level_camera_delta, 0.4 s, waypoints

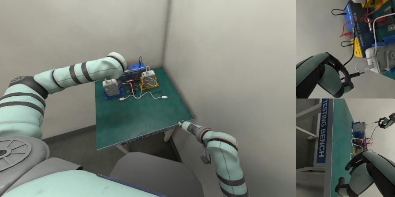R 180 518 195, 24 86 45, -82 -7 57, 12, tips 15 22 91, 15 57 92, 5 36 62. L -236 365 425, -77 63 11, -19 -6 -98, 0, tips 15 -31 91, 16 -45 92, 6 -38 52. Base. Head 14 49. Camera 1379, -2 82 58, 100 2 0

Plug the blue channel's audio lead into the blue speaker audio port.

R500500500t500500500i500500500m499500500 L497507508504500499500t501491495i502509494m500500501 B500500500
